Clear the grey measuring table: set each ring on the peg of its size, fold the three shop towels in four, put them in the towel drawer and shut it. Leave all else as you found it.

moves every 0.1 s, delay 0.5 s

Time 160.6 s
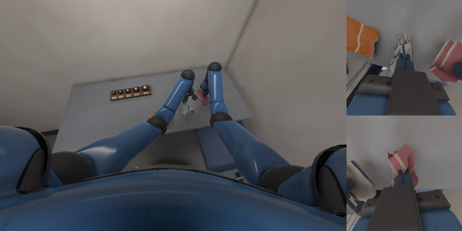C560 R559670390500600500593500537006e557623311 L520670374500600500593500537006e480625306

B470465471
B470466470
L498500500500499500500 B472468473
B476473477
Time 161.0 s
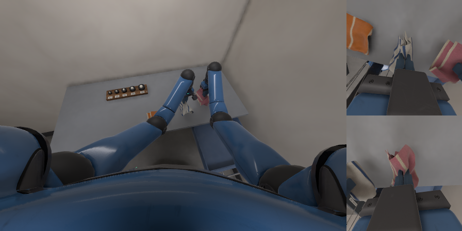C561 R559670389501600499593500537006e558623309 L521670374501600500593500537006e482625305

B481478482
B488486487
hold
hold
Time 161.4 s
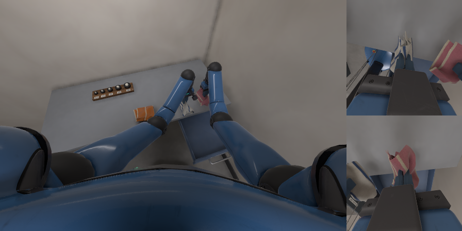C560 R558670390500600500593500537006e556623311 L520670374500600500593500537006e480625306

hold
hold
hold
hold
